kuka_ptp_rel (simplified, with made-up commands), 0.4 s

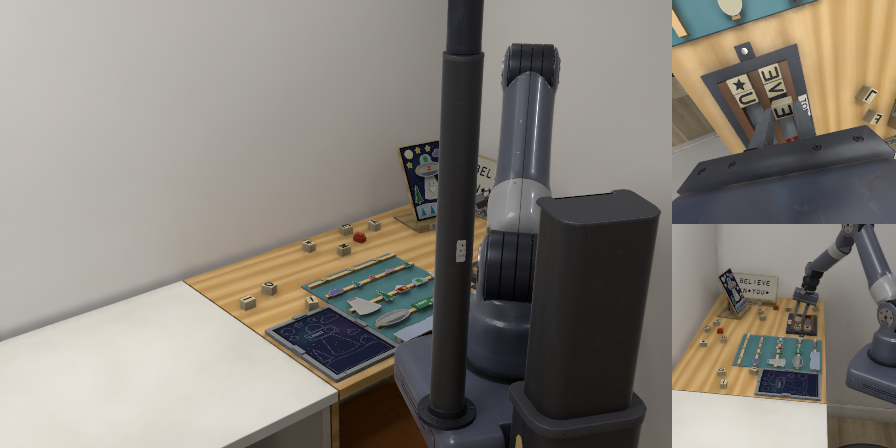R joints 26 49 82 16 42 26, 545 -186 66, 20 11 -97, 87 44 23, 28. Torso joints 516. Base. Camera -1013 522 844, 90 -19 -39, -21 -98 -1

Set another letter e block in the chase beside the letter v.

PTP_REL {A1 0.62, A2 2.20, A3 -0.82, A4 1.49, A5 -0.30, A6 -1.75}
GRIP(20.0)
